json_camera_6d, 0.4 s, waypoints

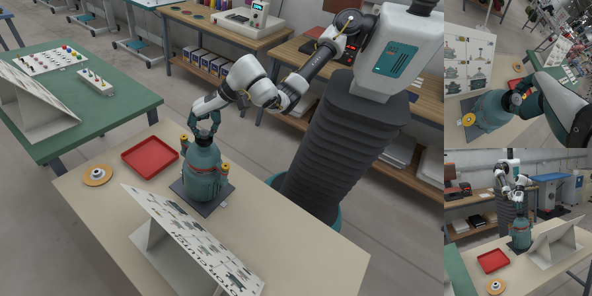R -54 -48 695, -8 70 71, -100 -3 -9, 22, tips 16 28 125, 24 65 125, 6 66 126, -10 43 57, -22 41 52. Base. Camera 770, 8 -70 -71
{"arm": {"position": [-0.054, -0.048, 0.695], "rotation": [0.042, 0.716, -0.696, -0.996, -0.028, -0.090], "gripper": 0.022, "thumb": [0.016, 0.028, 0.125], "index": [0.024, 0.065, 0.125], "middle": [0.006, 0.066, 0.126], "ring": [-0.010, 0.043, 0.057], "little": [-0.022, 0.041, 0.052]}, "base": [0.000, 0.000, 0.000]}

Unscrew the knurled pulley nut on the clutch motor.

{"arm": {"position": [-0.054, -0.049, 0.696], "rotation": [0.660, 0.574, -0.485, -0.747, 0.431, -0.506], "gripper": 0.007, "thumb": [0.015, 0.059, 0.113], "index": [0.022, 0.051, 0.121], "middle": [0.006, 0.049, 0.119], "ring": [-0.010, 0.043, 0.057], "little": [-0.022, 0.041, 0.051]}, "base": [0.000, 0.000, 0.000]}
